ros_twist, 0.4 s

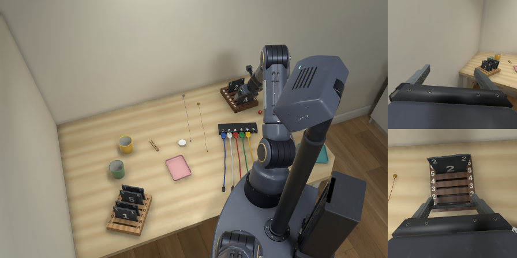R 322 -670 77, 35 -31 -88, -66 -75 0, 94. L 210 501 280, 98 -19 -7, -20 -97 -16, 110. Base. Camera 4 587 1320, 28 -58 -76, -91 -42 -1

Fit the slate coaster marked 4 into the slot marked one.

right_twist: {linear: {x: 0.001, y: -0.001, z: -0.001}, angular: {x: 0.00, y: 0.01, z: 0.00}}
right_gripper: {position: 0.110}
left_twist: {linear: {x: 0.000, y: 0.000, z: 0.000}, angular: {x: 0.00, y: 0.00, z: 0.00}}
left_gripper: {position: 0.110}
cmd_vel: {linear: {x: 0.000, y: 0.000}, angular: {z: 0.000}}
